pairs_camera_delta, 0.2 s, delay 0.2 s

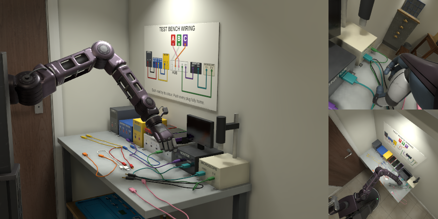R 25 161 1409, 22 93 30, 51 16 -85, 17, tips 13 19 91, 14 60 92, 5 36 62, -9 34 56, -18 33 50. Base. Camera 523, 0 -98 -19

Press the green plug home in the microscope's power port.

position x=+0 y=+0 z=+0 rotation rx=-0.2 ry=+0.0 rz=+0.0 grip=+1 thumb thumb_x=-1 thumb_y=-1 thumb_z=+0 index index_x=+0 index_y=+0 index_z=+0 middle middle_x=+0 middle_y=+0 middle_z=-1 little little_x=+1 little_y=+0 little_z=-1 | base forward=-42 left=-12 turn_left=+0.0
